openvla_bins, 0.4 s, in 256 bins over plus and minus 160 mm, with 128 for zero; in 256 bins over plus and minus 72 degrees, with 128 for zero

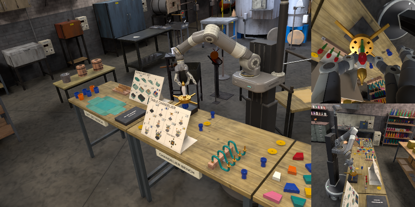R 236 -163 2093, 15 97 21, 98 -13 -13, 16, tips 0 -23 175, 30 95 176, 0 17 176, -30 99 175. Base. Camera 1958, -14 -88 -46

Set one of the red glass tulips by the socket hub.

129 135 132 128 128 128 2 128 128 128 128 128 128 128 128 128 128 128 128 128 128 128
